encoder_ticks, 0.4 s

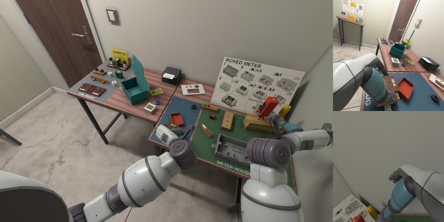R joints 1 10 -4 133 -56 -78 113, 538 -396 275, 86 -30 -41, -21 -95 24, 119, tips 21 -14 152, 30 130 154, 6 130 155. L joints 11 18 -44 117 -41 -95 135, 553 95 71, 74 -13 -66, -16 -99 1, 34, tips 21 -20 153, 22 -93 155, 9 -55 79. Torso joints 569. Camera 103 18 726, 64 15 -75, 22 -97 0
2058,2160,2008,3564,1415,1158,3330,119,21,-14,152,30,130,154,6,130,155,2178,2247,1552,3383,1583,965,3585,34,21,-20,153,22,-93,155,9,-55,79,569

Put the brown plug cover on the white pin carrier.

2058,2160,2008,3564,1415,1158,3330,119,21,-14,152,30,130,154,6,130,155,2175,2248,1553,3378,1582,971,3590,18,23,-33,152,23,-82,153,9,-56,78,569
